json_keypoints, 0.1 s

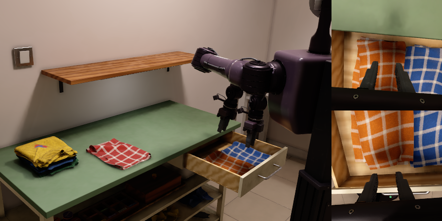R 362 39 825, -2 7 -100, 54 -84 -7, 32. L 518 119 844, 12 16 -98, 54 -84 -7, 31. Base. Camera -951 829 1492, 91 -25 -33, -25 -97 4
{"right": {"points": [364.4, 30.1, 944.3, 348.4, 60.5, 826.4, 376.4, 16.7, 822.8]}, "left": {"points": [502.9, 99.5, 961.2, 531.5, 97.6, 841.9, 504.0, 140.4, 845.5]}, "base": [0.0, 0.0, 0.000]}

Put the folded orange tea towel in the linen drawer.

{"right": {"points": [355.8, 41.8, 921.1, 339.1, 63.5, 802.5, 360.3, 30.1, 800.1]}, "left": {"points": [506.3, 106.0, 968.9, 536.4, 103.6, 849.6, 507.2, 148.9, 853.6]}}
